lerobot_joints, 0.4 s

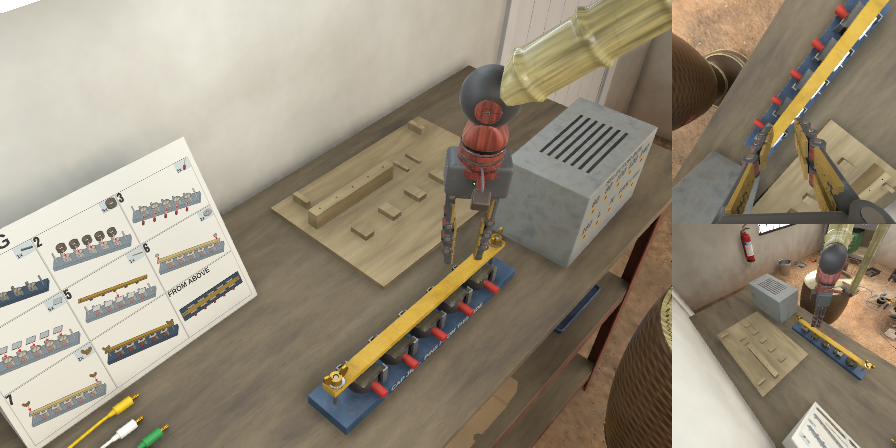R joints -38 -2 31 104 0 46 79, 404 291 988, 1 0 -100, 66 76 0, 34. Torso joints 190. Base. Camera -99 910 1740, 60 -44 -67, -59 -81 0
{"j1.pos": -38.0, "j2.pos": -1.8, "j3.pos": 30.9, "j4.pos": 104.0, "j5.pos": -0.4, "j6.pos": 46.5, "j7.pos": 79.3, "grip.pos": 26, "t1.pos": 190.0, "forward.pos": 0.0, "left.pos": 0.0, "turn_left.pos": 0.0}

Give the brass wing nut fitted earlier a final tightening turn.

{"j1.pos": -46.7, "j2.pos": 4.7, "j3.pos": 29.4, "j4.pos": 96.6, "j5.pos": 0.6, "j6.pos": 48.6, "j7.pos": 44.6, "grip.pos": 26, "t1.pos": 190.0, "forward.pos": 0.0, "left.pos": 0.1, "turn_left.pos": 0.0}
